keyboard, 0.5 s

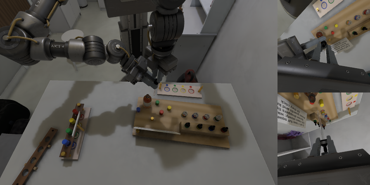R 65 445 331, 78 53 -34, 40 0 92, 20. L 67 399 331, 0 100 0, 61 0 -79, 18. Base. Camera 666, -1 84 54, 100 1 0

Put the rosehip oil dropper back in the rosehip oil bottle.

R> a27 f8 w7 x20 L> a27 f8 w6 q18
